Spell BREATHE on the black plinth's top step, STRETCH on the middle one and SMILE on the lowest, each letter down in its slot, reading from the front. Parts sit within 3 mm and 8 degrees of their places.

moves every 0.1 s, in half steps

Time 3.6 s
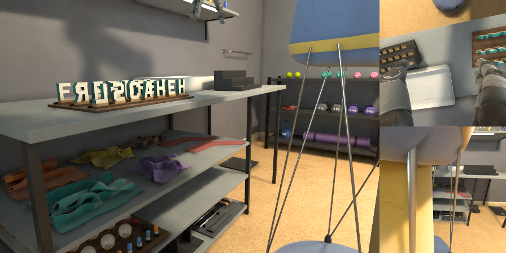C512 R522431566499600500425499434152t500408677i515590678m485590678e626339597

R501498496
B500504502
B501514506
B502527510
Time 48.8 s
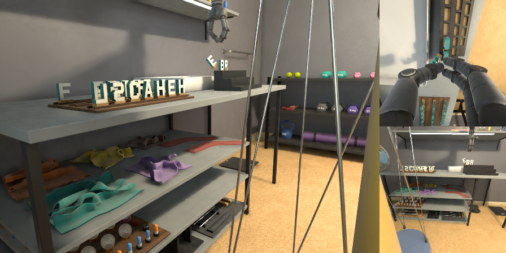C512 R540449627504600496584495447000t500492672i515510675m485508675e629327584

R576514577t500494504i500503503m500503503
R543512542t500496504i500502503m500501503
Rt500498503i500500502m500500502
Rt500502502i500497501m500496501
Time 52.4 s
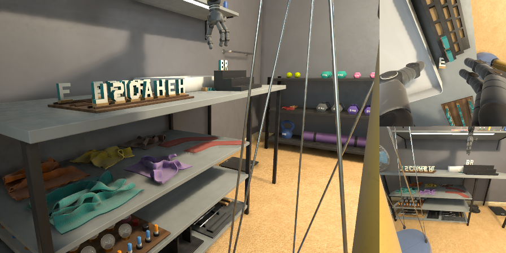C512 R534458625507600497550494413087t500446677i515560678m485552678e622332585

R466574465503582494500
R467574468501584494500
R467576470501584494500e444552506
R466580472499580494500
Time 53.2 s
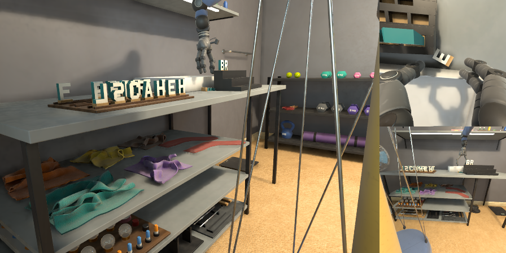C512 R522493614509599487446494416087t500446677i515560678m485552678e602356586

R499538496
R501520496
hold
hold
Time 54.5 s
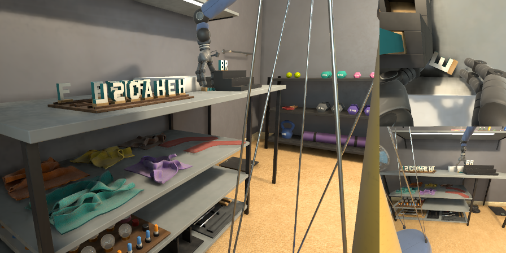C512 R522509612508599487443494418087t500446677i515560678m485552678e599364585

R501522494
R503516494
R503510494
R501506494
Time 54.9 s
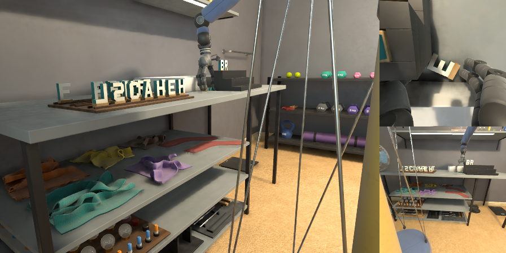C512 R523514612508599488443494418087t500446677i515560678m485552678e599367584

R499502496
hold
R500496498
hold
Rt500508500m500491500
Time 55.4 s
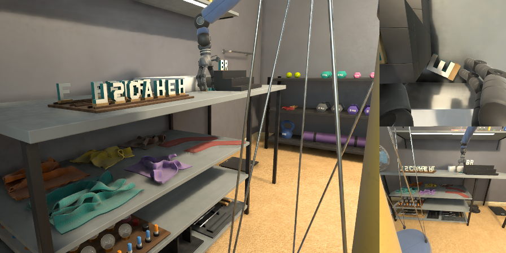C512 R523515612508599488443494418088t500446677i515560678m485552678e599368584

hold
Rm500491500
Rm500492500
Rm500491499
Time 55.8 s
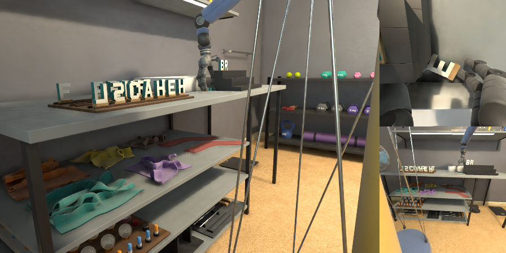C512 R523515611508599488443494418076t500453677i515560678m485543679e599368584

Rt500503500m500491499
Rt500504500
Rt500505499
Rt500506499
Rt500507499
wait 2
R499492496
R497490493
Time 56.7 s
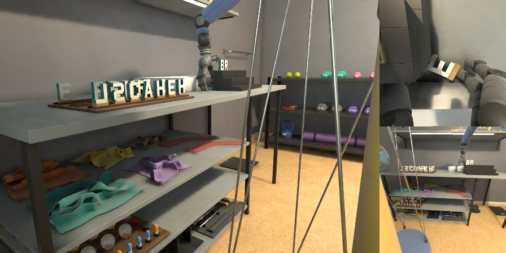C512 R523515611508599488443494418075t500454677i515560678m485543679e599367584

R496486491
R492484486
R487482479
R483482473
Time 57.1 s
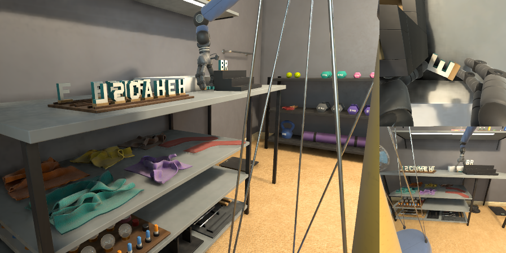C512 R521512609508599488443494418075t500454677i515560678m485543679e599366585

R476482463
R472486454500502500500
R476490441500504500500e492502499
R486494432500508500500e502504498
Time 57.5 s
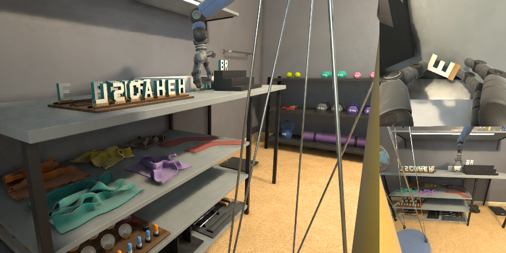C512 R516510600508599488442495419075t500454677i515560678m485543679e598366585

R499498427500512500500e514510499
R514502423498516502500e529512499
R525506429498518502500
R529506440500518500500
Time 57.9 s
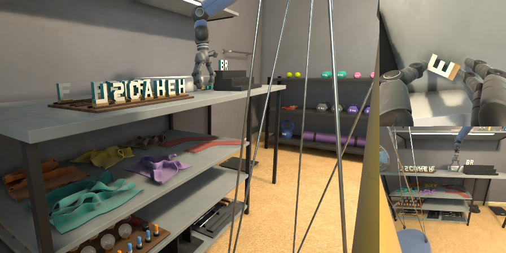C512 R518511584506599487433494426075t500454677i515560678m485543679e604367585

R528506454500516500500
R522506467498512500500
R513502482
hold
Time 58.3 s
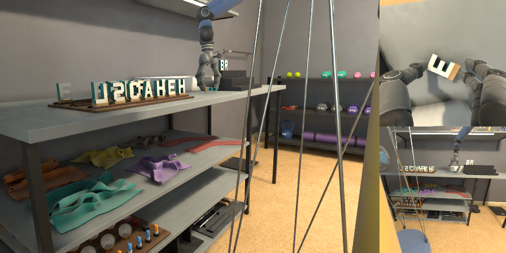C512 R523512577505599486427494432075t500454677i515560678m485543679e610369584

hold
hold
R501504496
R501510496
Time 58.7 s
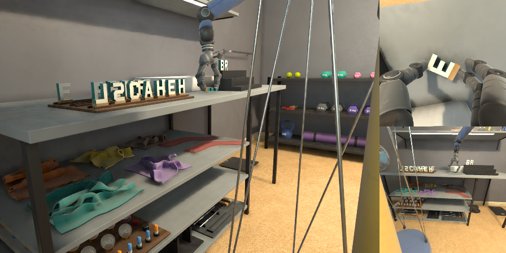C512 R523513577505599486427494432075t500454677i515560678m485543679e610369584

R500510498
R500506498
hold
R500498498502500500500
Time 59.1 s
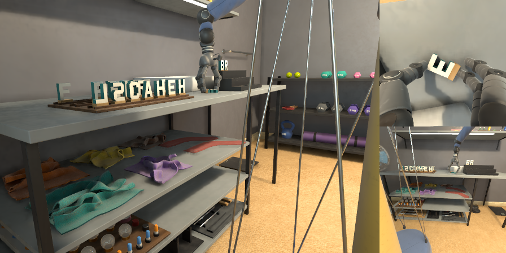C512 R523515577505599486427494432075t500454676i515560678m485543679e609370584

Rt500500501
hold
Rt500490500m500508500
Rt500489500
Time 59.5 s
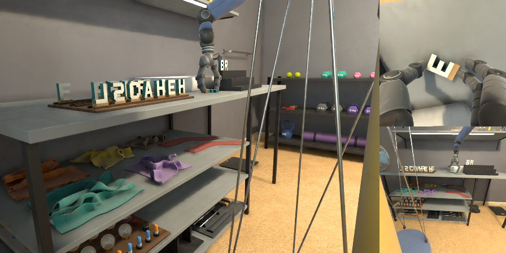C512 R523515577505599487427494432078t500451677i515560678m485543679e609370584

Rt500490499m500509500
Rt500491499m500506500
Rt500495498m500502500
Rt500500499
